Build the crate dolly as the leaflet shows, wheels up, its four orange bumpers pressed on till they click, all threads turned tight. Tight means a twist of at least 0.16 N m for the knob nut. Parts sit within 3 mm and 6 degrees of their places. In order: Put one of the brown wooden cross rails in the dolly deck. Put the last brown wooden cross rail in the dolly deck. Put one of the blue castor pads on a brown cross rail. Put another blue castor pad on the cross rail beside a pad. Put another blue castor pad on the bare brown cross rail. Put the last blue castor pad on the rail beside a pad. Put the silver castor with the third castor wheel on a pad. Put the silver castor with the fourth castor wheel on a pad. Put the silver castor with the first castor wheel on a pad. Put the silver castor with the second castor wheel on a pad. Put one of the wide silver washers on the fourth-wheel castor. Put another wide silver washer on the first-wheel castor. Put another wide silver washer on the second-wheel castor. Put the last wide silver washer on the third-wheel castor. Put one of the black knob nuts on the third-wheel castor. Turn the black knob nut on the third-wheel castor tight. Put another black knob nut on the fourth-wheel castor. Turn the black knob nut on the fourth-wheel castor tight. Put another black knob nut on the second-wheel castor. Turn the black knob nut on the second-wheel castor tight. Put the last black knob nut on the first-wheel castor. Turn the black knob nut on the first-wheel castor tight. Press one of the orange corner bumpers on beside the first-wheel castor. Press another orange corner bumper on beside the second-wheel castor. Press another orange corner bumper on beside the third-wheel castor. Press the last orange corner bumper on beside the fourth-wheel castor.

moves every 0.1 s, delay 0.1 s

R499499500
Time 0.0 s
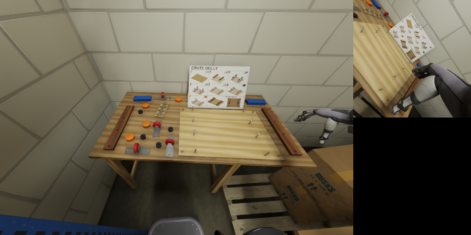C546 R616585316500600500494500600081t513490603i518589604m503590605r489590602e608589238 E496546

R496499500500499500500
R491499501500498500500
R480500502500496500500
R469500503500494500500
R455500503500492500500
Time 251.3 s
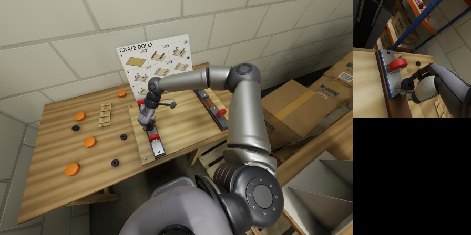C558 R468628317500600500440500420016t513520604i513558605m506538553r492536546e547561320 E477557

hold
R499500499
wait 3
R499499499
R498499499
hold
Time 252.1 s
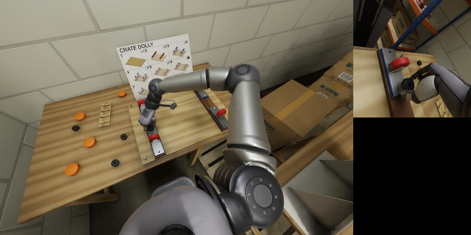C558 R468630317500600500439500420016t513520604i513558605m506538553r492536546e547561320 E477557

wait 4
R499500499
R499501499
R499503499
R499504499
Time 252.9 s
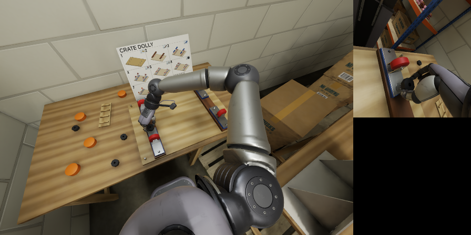C558 R468630317500600500439500420016t513520604i513558605m506538553r492536546e547561320 E477557

R499504499
R499504499
R499505499
R500505499
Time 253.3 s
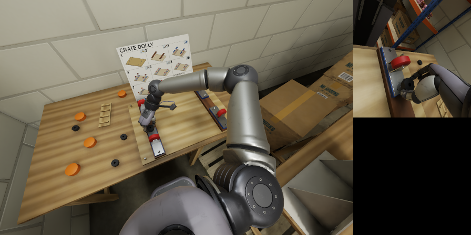C558 R468631317500600500439500420016t513520604i513558605m506538553r492536546e546562320 E477557

R500505499
hold
R499502499
hold
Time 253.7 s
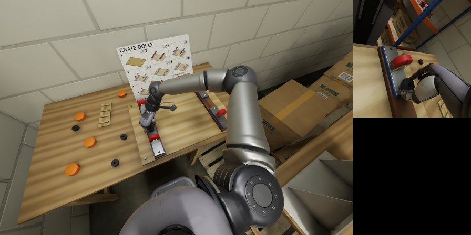C558 R468633317500600500439500420016t513520604i513558605m506538553r492536546e546563321 E477557

hold
Rt501511498i501490498
Rt500504499i500497499
Rt500499500i500501500
Rt500498500i500502500
Rt500497500i500503500
Rt500496500i500504500
Rt500495500i500505500m500499504r500499504
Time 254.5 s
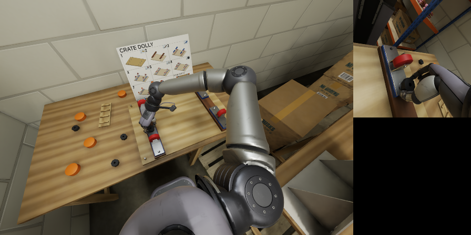C558 R468633317500600500439500420020t513517605i513561605m506538553r492536546e546563321 E477557

Rt500497500m500498506
Rm500498506r500499504
Rm500500505r500499505
R500499499m500500504
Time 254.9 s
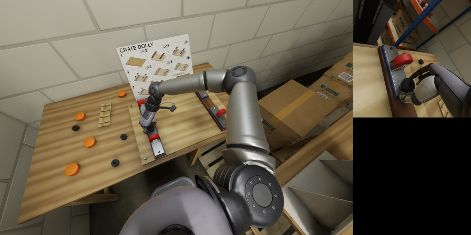C558 R468633317500600500439500420025t513513604i513565605m506536558r492535550e546563321 E477557

R502499501r500499504
R504498505501500501500
R500498510
R496499514
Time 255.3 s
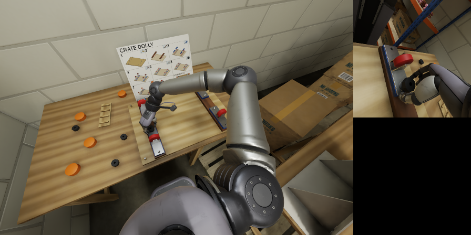C558 R469633318500600500439500420025t513513604i513565605m506536562r492534555e547563321 E477557

R496500517
R500500519
R508500518i500495500
R514500514i500494500
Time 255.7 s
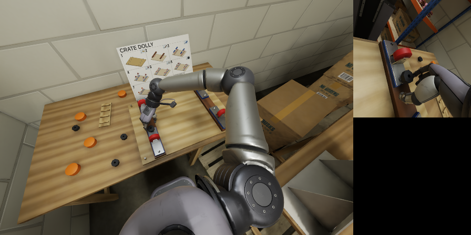C557 R468633323499600500440500420028t513513604i513570605m506536562r492534555e545564321 E477557

R519500507i501492500
R521500498i502491500
R521500489i502492500
R516501481i502498500
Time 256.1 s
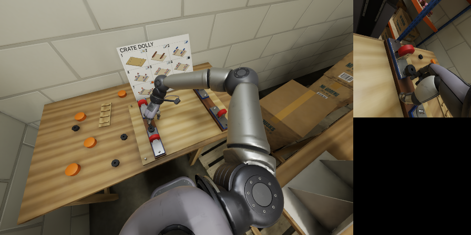C558 R473633327499600501439500421024t513513604i512563605m506536562r492534555e549564320 E477557

R507501478i502502500
R499502478i501505500
R491502481i500507501e497502501
R485501485i499509501
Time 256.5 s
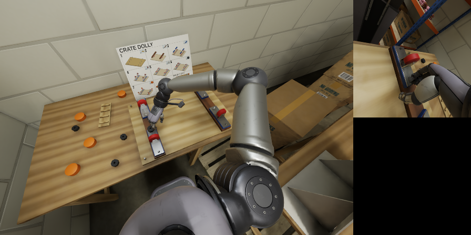C558 R476633322499600500439500421021t513513604i514557604m506536562r492534555e553563319 E477557

R480500492i499510501
R478500499i499509500
R479500508500501500500i498508500
R484500514
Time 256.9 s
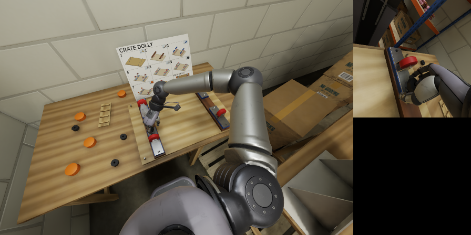C557 R471633318499600500440500420026t513513604i514567605m506536562r492534555e549563320 E477557

R493500518i498500500
R500499518i499497500
R508499515i500495500
R514499512i501494500
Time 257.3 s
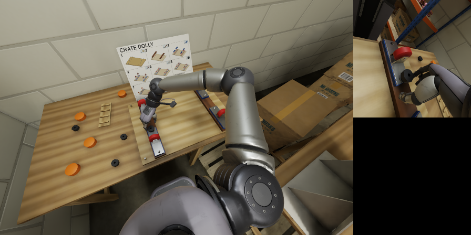C558 R468633324500600500439500421028t513513604i512570605m506536562r492534555e545564321 E477557

R519500506i501493500
R521500498i502492500
R520500489i503493500
R516501481
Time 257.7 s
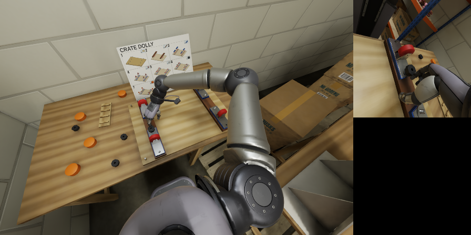C558 R473633327499600500438500421024t513513604i511564605m506536562r492534555e550564320 E477557

R507501478
R499501477i501505501
R490501480i500507501
R484501485i499509501
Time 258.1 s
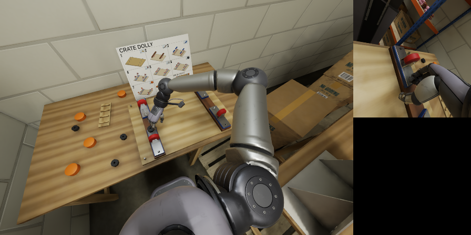C558 R476633322499600500439500421022t513513604i514558605m506536562r492534555e553563319 E477557

R480500492i499509501
R478500499i498508500
R480500508i498506500
R485500514
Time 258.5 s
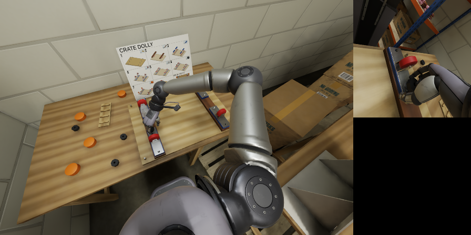C557 R471633318500600500439500420026t513513604i514567606m506536562r492534555e549563320 E477557

R493500517i499499500
R501499518i500497500
R508499516i500495500e505506500
R514500512i500495500
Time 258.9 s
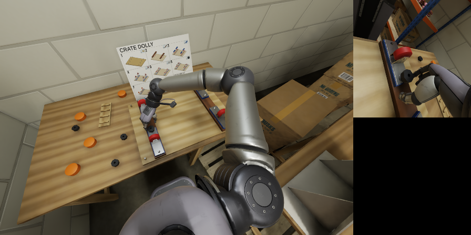C558 R468633324500600500439500421028t513513604i512570606m506536562r492534555e545564321 E477557

R518500506i501492499
R521500498
R520500489i503492500
R516500481
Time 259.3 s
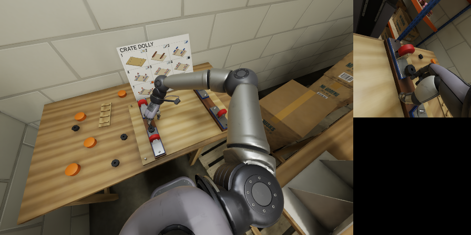C558 R473633327499600500438500421024t513513604i512564605m506536562r492534555e550565320 E477557

R507501477i502502501
R499501477i501505501
R491501480i500507501
R485501485i499509501
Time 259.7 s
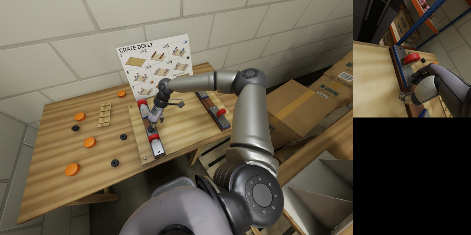C558 R476633322499600500439500421021t513513604i514558605m506536562r492534555e553564319 E477557

R480500492i498509500
R478500498i498509500
R481500499i498507500
R487500497i498503500
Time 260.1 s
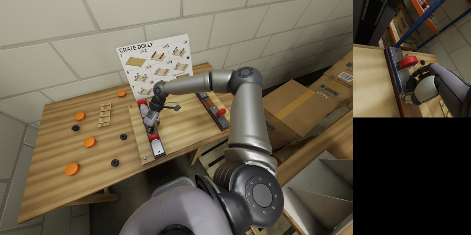C557 R471633318500600500439500420026t513513604i514567605m506536562r492534555e549563320 E477557

R494500495i499499500
Ri500497500
Ri501496500
hold
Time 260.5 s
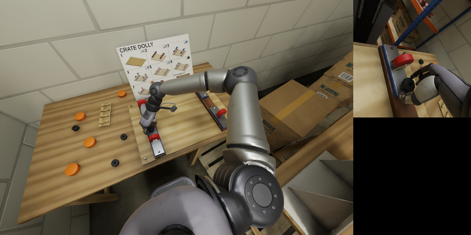C558 R468634317500600500439500421027t513513604i512569605m506536562r492534555e547563321 E477557

Ri500498500
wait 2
R501499502
R501498505
R498498510
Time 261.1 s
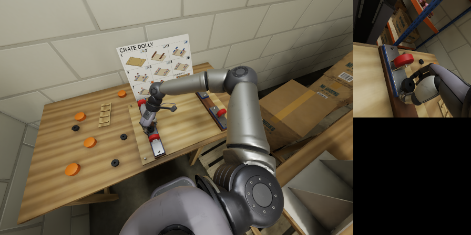C558 R468634318500600500439500421025t513513604i513565605m506536562r492534555e547563321 E477557

R494499515
R495499518
R500500520
R509500517
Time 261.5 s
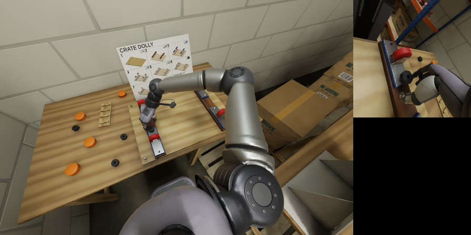C557 R467633323500600500439500421026t513513604i512567605m506536562r492534555e545564321 E477557

R515500513i501497500
R520499506
R521499498
R519500489500499499500e519502496
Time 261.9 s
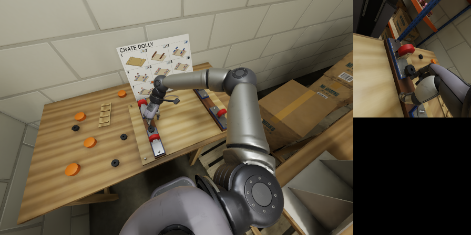C558 R472633328499600500439500421025t513513604i512565605m506536562r492534555e547565320 E477557

R515500482e517502496
R507500477e511499497
R499500476i501505500
R490500478i500506500
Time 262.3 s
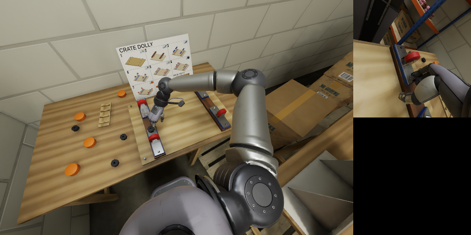C558 R476633323500600500439500421023t513513604i513560605m506536562r492534555e553565319 E477557

R483500483i500508500
R478500491i499508500
R477500499i498507500
R479500508
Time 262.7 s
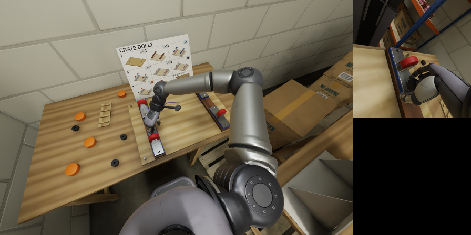C557 R472634318500600500440500420026t513513604i514567605m506536562r492534555e550564320 E477557

R484500514
R492500518i500498500
R500499520i500496500
R508499517
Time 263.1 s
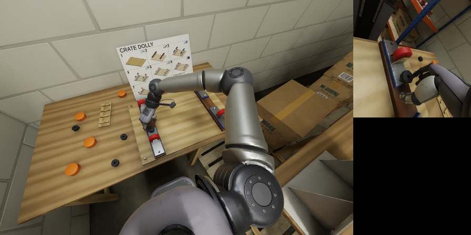C558 R467634323500600500439500420027t513513604i512569605m506536562r492534555e545564321 E477557

R515499514
R520500506i501497500
R522500499
R521500489i502496501
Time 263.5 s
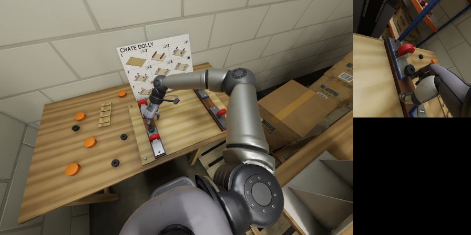C558 R472633328500600500439500421026t513513604i511566605m506536562r492534555e547565321 E477557

R516500480i502499501
R507500476
R498500475i501504501e507500498
R489500479i501506500
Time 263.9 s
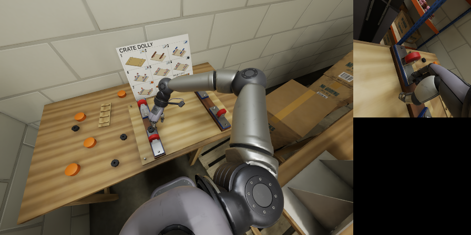C558 R477634323500600500439500421023t513513604i513561605m506536562r492534555e553564319 E477557

R483500484i500505500
R479500492i499506500
R477500499i499506500
R479499508i498505500
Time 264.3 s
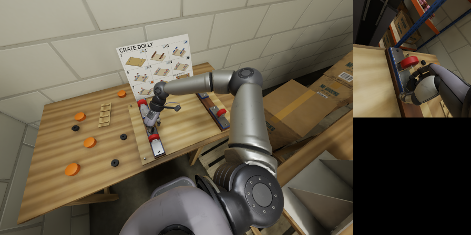C557 R472634318500600500440500420025t513513604i514565606m506536562r492534555e550564320 E477557

R483499515
R492500519i499499500
R501500520i500497500
R509500518i500497500
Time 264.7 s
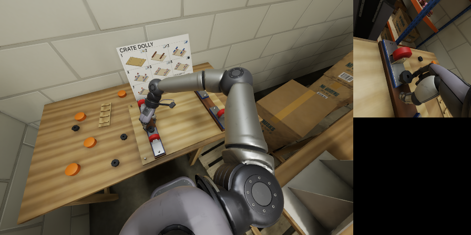C558 R467634323500600500440500420027t513513604i513568606m506536562r492534555e545565321 E477557

R515499514
R520500506i500496500
R523500499
R521500489i502496500
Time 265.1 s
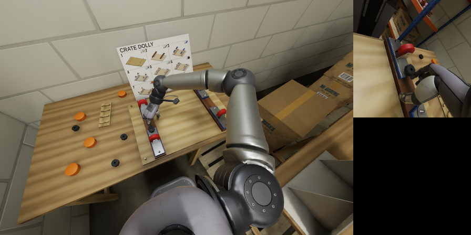C558 R472634328500600500439500421026t513513604i511566605m506536562r492534555e547565321 E477557

R517500480
R508500476
R499501475i501504500
R489500478i501505500
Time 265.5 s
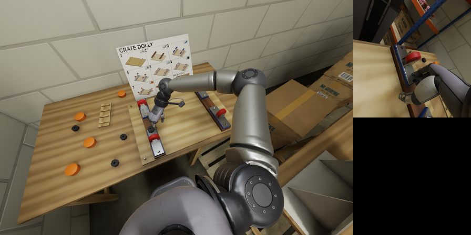C558 R477634323500600500439500421024t513513604i513562605m506536562r492534555e553564319 E477557

R483499484i500504500
R478499492i500505500
R478500498i499503500e481504505
R482500500
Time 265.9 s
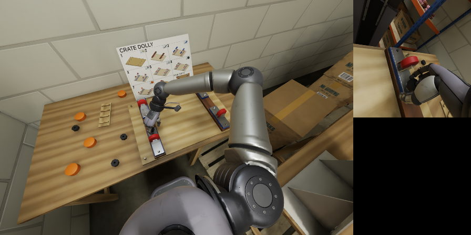C557 R472634318500600500440500420025t513513604i514566605m506536562r492534555e550563320 E477557

R489500498i498500500
R495499497i499499500
hold
hold
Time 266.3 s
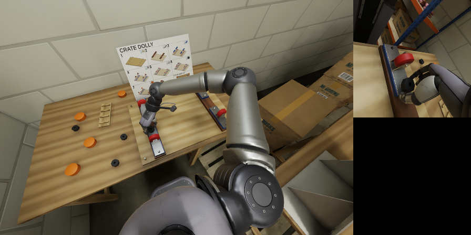C558 R468634317500600500439500420026t513513604i512567605m506536562r492534555e547564321 E477557

Ri500499500
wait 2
R500499499500497500500
R499499499500494501500
R499499499500488500500
